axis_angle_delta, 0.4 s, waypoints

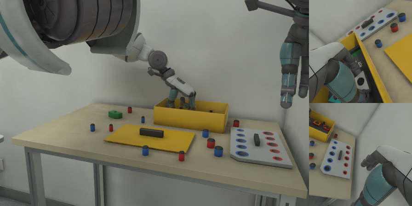R 444 -464 237, 0 0 -100, 100 0 0, 119, tips 21 -14 152, 30 130 154, 6 130 155. L 713 -43 42, -1 -1 -100, -28 96 -1, 26, tips 21 -25 153, 22 -88 155, 9 -55 79. Base. Camera -178 -529 351, 79 56 -25, 58 -81 2

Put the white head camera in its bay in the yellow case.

right position: 0.0 0.0 0.0
left position: 0.0 0.0 0.1; rotation: -0.21 -0.97 0.09 0.1; gripper: 2.6; thumb: 0.0 0.1 0.0; index: 0.0 -0.1 0.0; middle: 0.0 0.0 0.0
base: 0.0 0.0 0.0
